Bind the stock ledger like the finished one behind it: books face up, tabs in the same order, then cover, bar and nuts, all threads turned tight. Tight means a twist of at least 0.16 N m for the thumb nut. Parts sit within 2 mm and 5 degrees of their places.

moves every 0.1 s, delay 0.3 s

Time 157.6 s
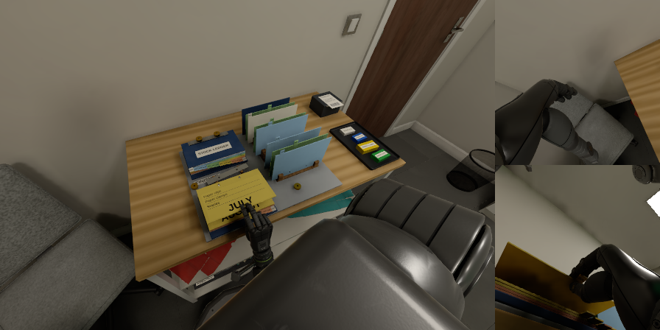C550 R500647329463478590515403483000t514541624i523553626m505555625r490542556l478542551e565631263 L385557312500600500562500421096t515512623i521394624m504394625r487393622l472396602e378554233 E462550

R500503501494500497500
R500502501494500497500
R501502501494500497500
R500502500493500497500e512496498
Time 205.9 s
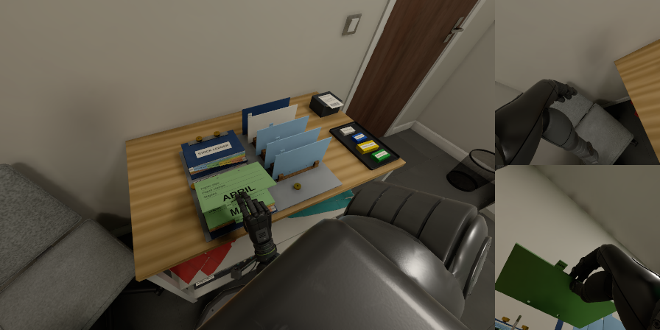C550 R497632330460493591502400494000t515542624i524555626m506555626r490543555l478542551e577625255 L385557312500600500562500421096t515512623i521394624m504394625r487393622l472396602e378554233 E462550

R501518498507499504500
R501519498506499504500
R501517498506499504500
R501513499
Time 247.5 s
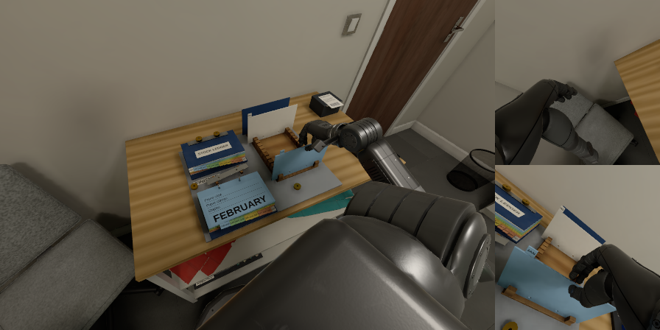C550 R553625379490597522461476589007t515536624i523558626m506558626r490540566l479540559e602608281 L385557312500600500562500421096t515512623i521394624m504394625r487393622l472396602e378554233 E462550

hold
hold
hold
Rt500504501i500494500m501495500
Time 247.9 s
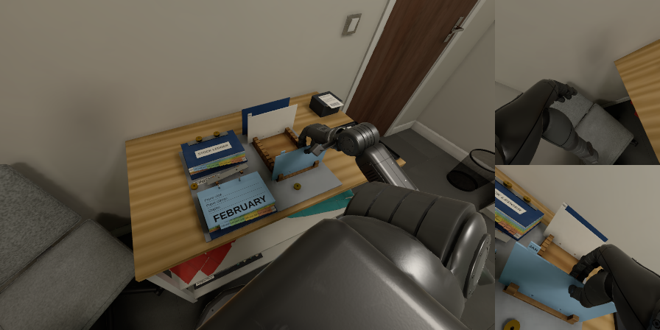C550 R553628379490597522461476589007t515536624i523558626m506558626r490540566l479540559e602609280 L385557312500600500562500421096t515512623i521394624m504394625r487393622l472396602e378554233 E462550

hold
Rt500505500i500493499m500494499
Rt501504499i500497499m499498499
Rt502512495i499495497m499495497r500500498l500500499
Rt502519492i498492496m499492495r500500497l500500497
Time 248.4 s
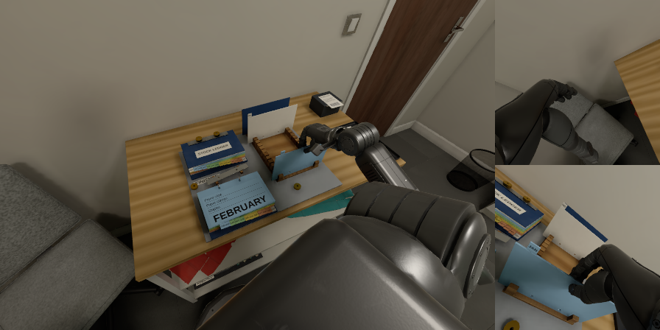C550 R553628379490597522461476589001t514538625i524554626m507554626r490540566l479540559e602609280 L385557312500600500562500421096t515512623i521394624m504394625r487393622l472396602e378554233 E462550

Rt502521491i497490496m499491495r500500497
R499498501t502519492r500500497l501501498
R498493501r500500497l501501498
R498483501r500500497l501501498
R499473500r500500497l500500498
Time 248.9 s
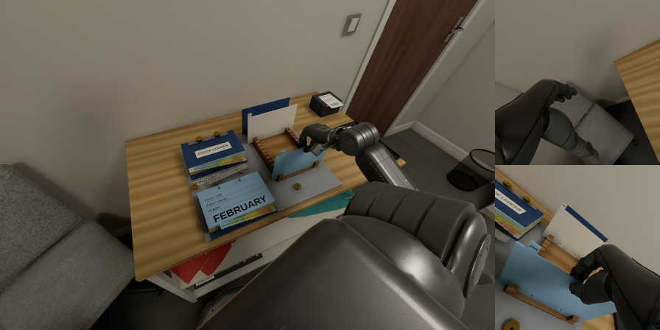C550 R553628379490597522461476589000t514540624i523553625m505553625r490540563l479540556e602609280 L385557312500600500562500421096t515512623i521394624m504394625r487393622l472396602e378554233 E462550

R500467499
R499460499r500501497l500500498
R499452499
R499445500
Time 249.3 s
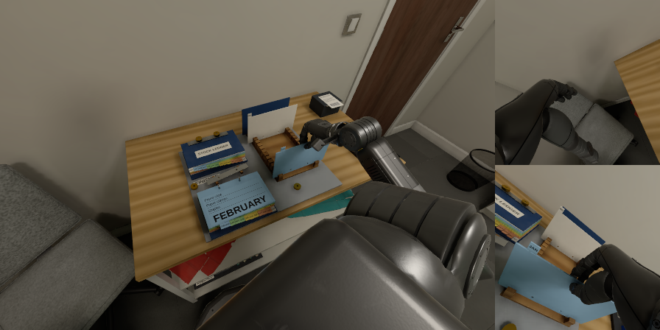C550 R553621379490597522461476589000t514540624i523553625m505553625r490540559l479541554e603606284 L385557312500600500562500421096t515512623i521394624m504394625r487393622l472396602e378554233 E462550

R499441499r499501499l500501499
R499441500
R498444501502499501500
R498456504506498503500r500502499
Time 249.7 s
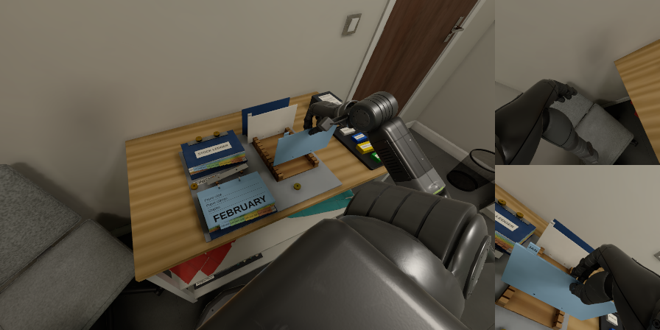C550 R553605379490597523462475589000t514540624i523553625m505553625r490541557l479541552e605602291 L385557312500600500562500421096t515512623i521394624m504394625r487393622l472396602e378554233 E462550

R496471509512496505500
R495484513516494507500
R494489514518494509500
R493489514518495509500
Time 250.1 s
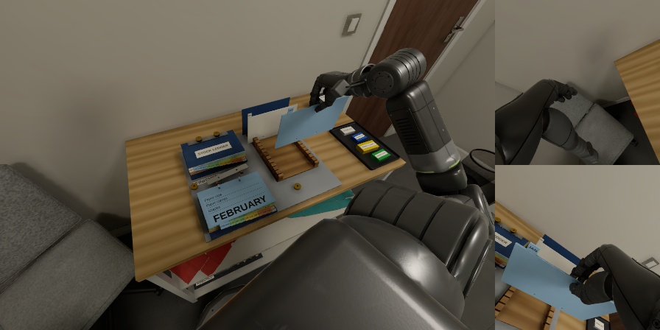C551 R552583381487595527460470587000t514540624i523553625m505553625r490543556l478542551e606595301 L385557312500600500562500421096t515512623i521394624m504394625r487393622l472396602e378554233 E462550

R491490513518496509500
R489490513518496510500
R487490513518496511500
R485490513518497511500
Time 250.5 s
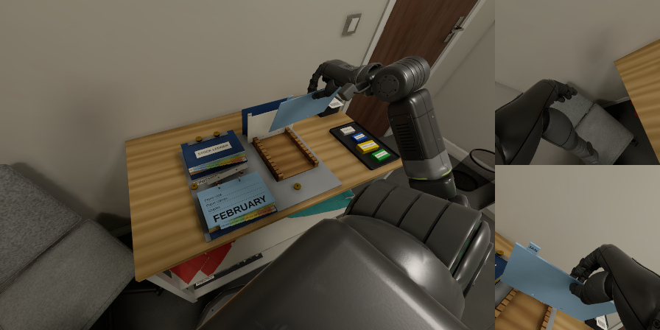C551 R549578388474584547459446574000t514540624i523553625m505553625r490543556l478542551e602603298 L385557312500600500562500421096t515512623i521394624m504394625r487393622l472396602e378554233 E462550

R484491512518498510500
R481493510518499510500
R477494507518500511500
R473495505518501511500
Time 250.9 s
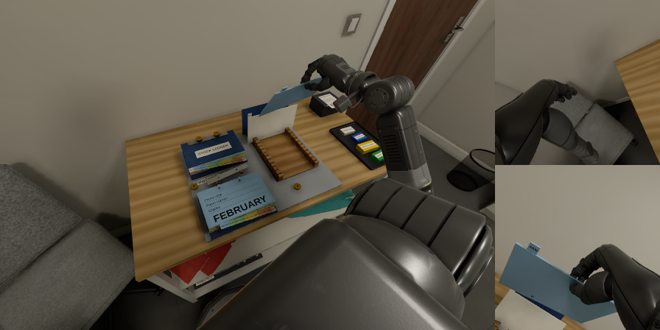C551 R544574393462569562464427559000t514540624i523553625m505553625r490543556l478542551e596609296 L385557312500600500562500421096t515512623i521394624m504394625r487393622l472396602e378554233 E462550

R468497502518501511500
R463501497518502511500
R457506490517504511500t501518493
R452511481516505510500
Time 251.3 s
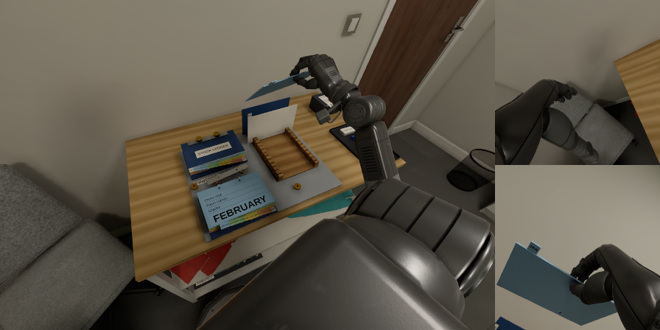C551 R536571397454546576476411539000t514540624i523553625m505553625r490543556l478542551e587618295 L385557312500600500562500421096t515512623i521394624m504394625r487393622l472396602e378554233 E462550

R450516473514504508500
R454522467512504506500
R460527463509503504500
R465530461507503503500
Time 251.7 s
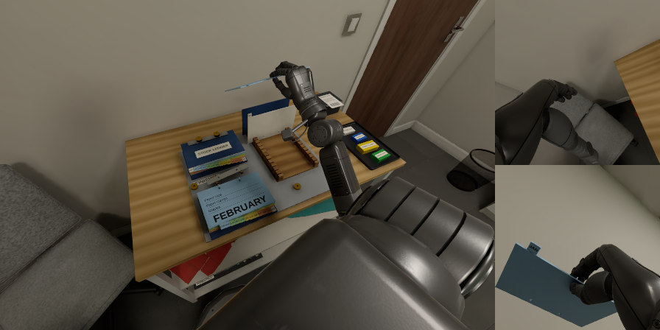C551 R520573395453520586490402518000t514540624i523553625m505553625r490543556l478542551e572627289 L385557312500600500562500421096t515512623i521394624m504394625r487393622l472396602e378554233 E462550

R470532459505502503500
R475534458504501502500
R480536457503500501500
R484537457502500501500e517493478
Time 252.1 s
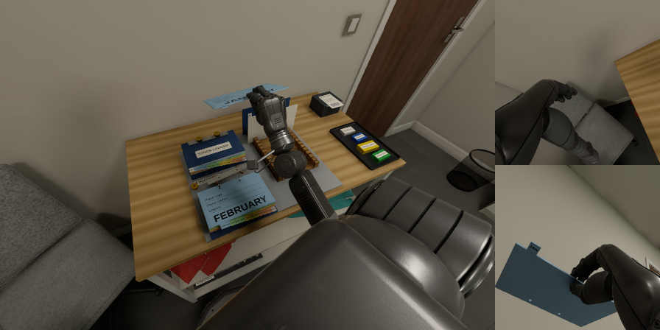C550 R502584380457505590498400504000t514540624i523553625m505553625r490543556l478542551e565632274 L385557312500600500562500421096t515512623i521394624m504394625r487393622l472396602e378554233 E462550

R488539456501500501500e520491482
R493541457501500500500e519491483
R497541458501500500500e514492481
R500542458501500500500
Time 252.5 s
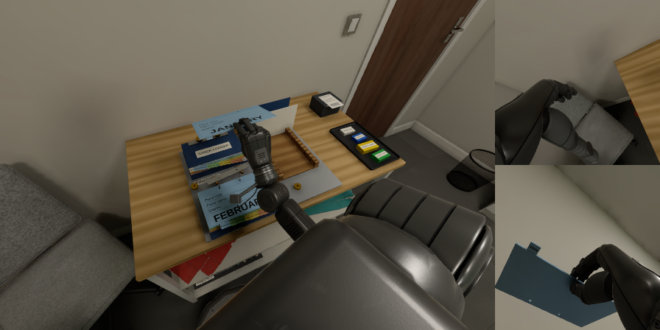C550 R494598363459501591500400501000t514540624i523553625m505553625r490543556l478542551e570630264 L385557312500600500562500421096t515512623i521394624m504394625r487393622l472396602e378554233 E462550

R503542459501500500500e513492487
R507542461501500500500e515492494
R510539464e512493495
R510533471
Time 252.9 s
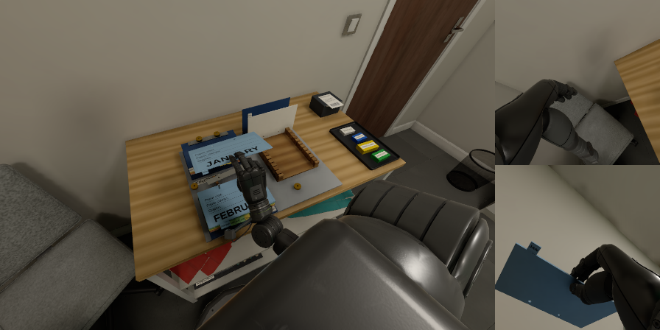C550 R492612348459499591500400500000t514540624i523553625m505553625r490543556l478542551e574627258 L385557312500600500562500421096t515512623i521394624m504394625r487393622l472396602e378554233 E462550

R509527477500500500500
R506517486
R503508494
hold
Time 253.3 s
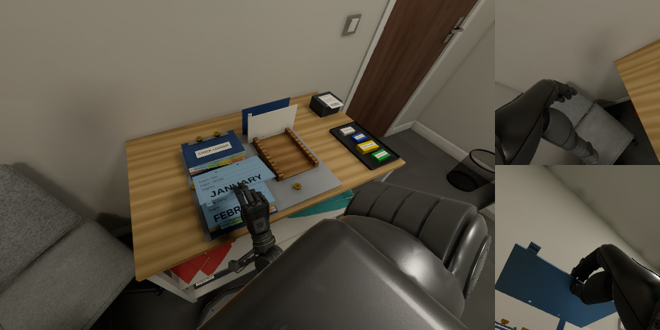C550 R495628333459499591501400499000t514540624i523553625m505553625r490543556l478542551e578625254 L385557312500600500562500421096t515512623i521394624m504394625r487393622l472396602e378554233 E462550

Ri498489495
hold
hold
hold
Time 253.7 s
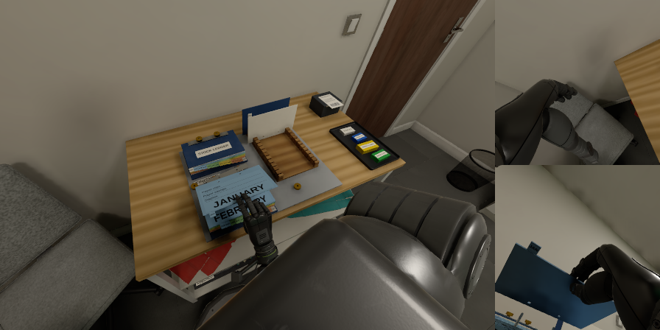C550 R497632329460498591501400499000t514540624i523553625m505553625r490543556l478542551e578624253 L385557312500600500562500421096t515512623i521394624m504394625r487393622l472396602e378554233 E462550

R501500501
hold
R501500502
hold
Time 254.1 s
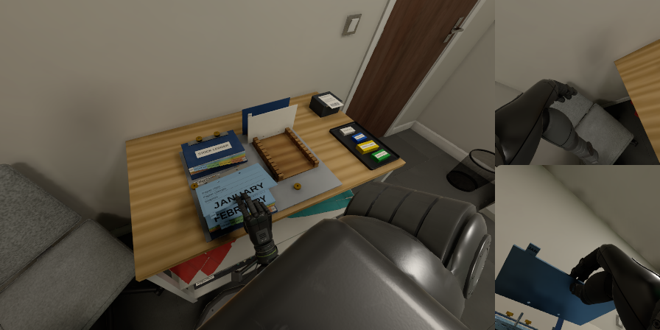C550 R497632329460499591501400499000t513540624i524552625m505553625r490543556l478542551e578624253 L385557312500600500562500421096t515512623i521394624m504394625r487393622l472396602e378554233 E462550

hold
R500499500
R500500500501500501500
R500504499502500502500
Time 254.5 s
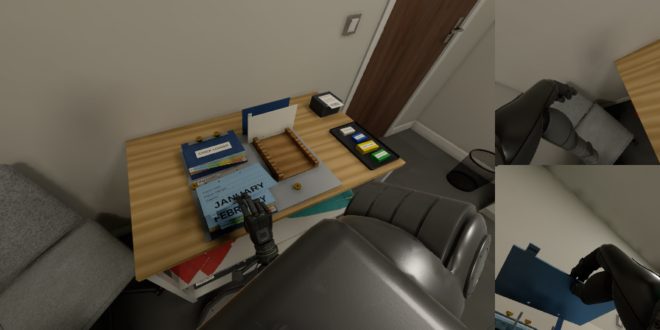C550 R497633330460499591501400499000t513540624i524552625m505553625r490543556l478542551e578624253 L385557312500600500562500421096t515512623i521394624m504394625r487393622l472396602e378554233 E462550

R500508499504500503500
R500512499505500505500e490508512
R500513500506500506500e488509517
R500514500506501506500e487509518
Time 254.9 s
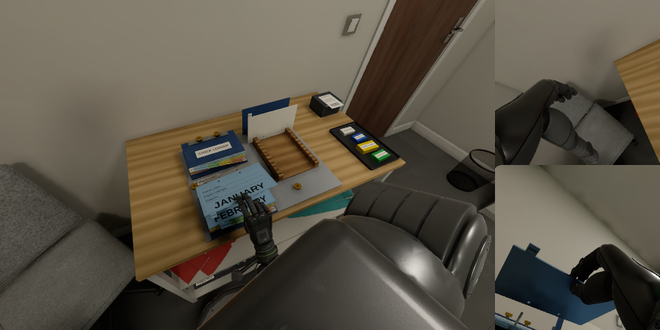C550 R497634330460496591502400497000t513540624i524552625m505553625r490543556l478542551e578625254 L385557312500600500562500421096t515512623i521394624m504394625r487393622l472396602e378554233 E462550

R500514500506501505500e486508517
R501513500506500505500
R501511500505500505500
R500510500504500504500
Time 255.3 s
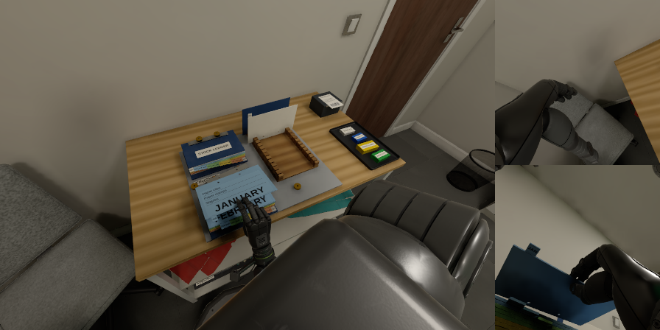C550 R497638329461486591510401489000t513540624i524552625m505553625r490543556l478542551e573628259 L385557312500600500562500421096t515512623i521394624m504394625r487393622l472396602e378554233 E462550

R499508500
R500507500
R500506500
R500506499
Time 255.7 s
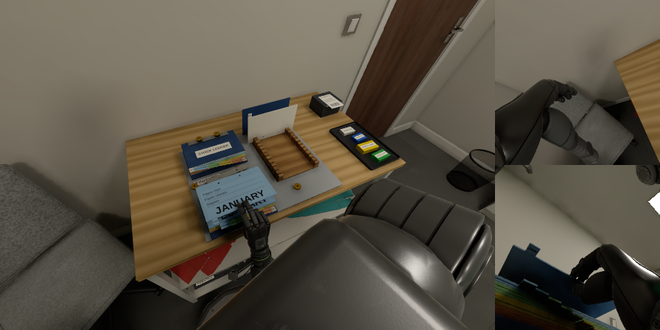C550 R498643329462478590516403482000t513540624i524552625m505553625r490543556l478542551e567631264 L385557312500600500562500421096t515512623i521394624m504394625r487393622l472396602e378554233 E462550

R500504499
R501504499
R502504500
R501504501
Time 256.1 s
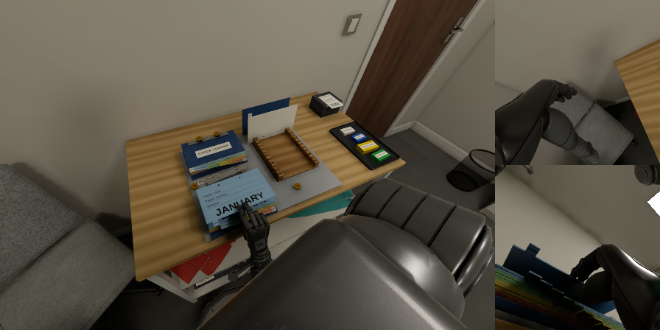C550 R497646329462478590516403482000t513540624i524552625m505553625r490543556l478542551e565631264 L385557312500600500562500421096t515512623i521394624m504394625r487393622l472396602e378554233 E462550

R500503501
R500501500497500499500t503519493m500490495
R500499500495500498500
R500498500493500497500e514496494
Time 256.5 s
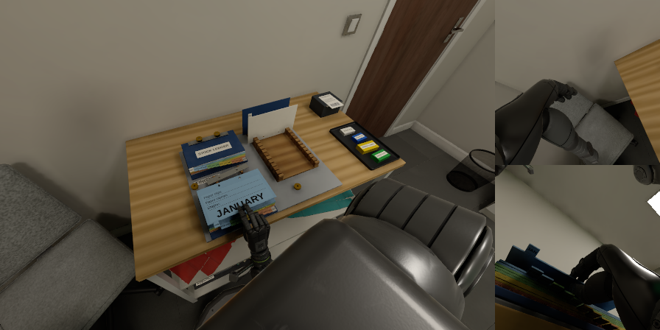C550 R498647329462478590516403482000t513540624i524552625m505553625r490543556l478542551e564632265 L385557312500600500562500421096t515512623i521394624m504394625r487393622l472396602e378554233 E462550

R500497501492500496500
R500498500489500495500
R501498499487500494500e520490488
R501498499487500494500
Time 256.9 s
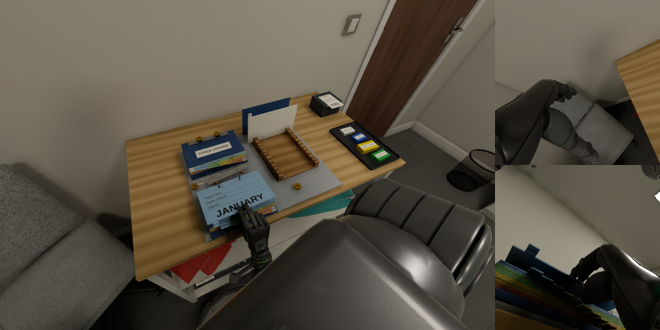C550 R497647329461485591513401490000t514540624i524552625m505553625r490543556l478542551e567631263 L385557312500600500562500421096t515512623i521394624m504394625r487393622l472396602e378554233 E462550

R501498500489500495500
R501499500493500497500
hold
hold
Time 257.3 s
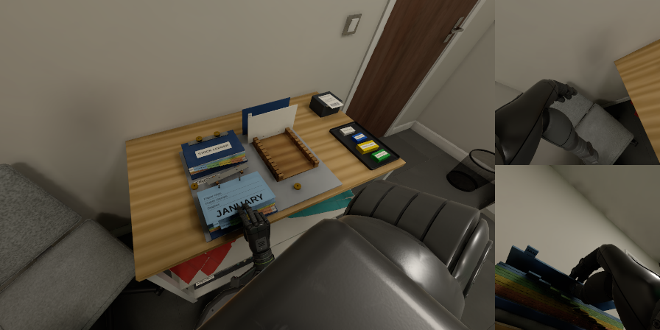C550 R497648329461506592504400508000t514539624i524551625m505553625r490543556l478542551e575627258 L385557312500600500562500421096t515512623i521394624m504394625r487393622l472396602e378554233 E462550

hold
R500498500t501510497i498495498m500495498
Rt500501500i500499500m500499500
Rt500499500i500501500m500501500
R501499500t500499500i500502500m500502500
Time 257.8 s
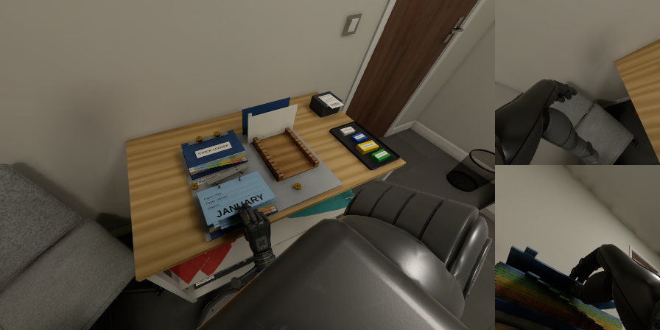C550 R498648329461509592503401511000t514539624i523551625m505553625r490543556l478542551e576626257 L385557312500600500562500421096t515512623i521394624m504394625r487393622l472396602e378554233 E462550

R501498498t500499500i500503500m500503500
R502498496t500498500i500503500m500503500
R503499493t500498499
R504499491t501499499
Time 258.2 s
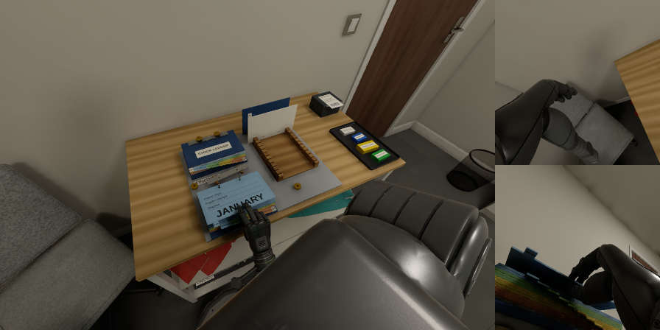C550 R498647329461508592503401511003t513536625i523554625m505555625r490543556l478542551e576626257 L385557312500600500562500421096t515512623i521394624m504394625r487393622l472396602e378554233 E462550

R505498488
R506496488
R505490489
R503483494t500501500i500501500m500501500r500499502l500499501
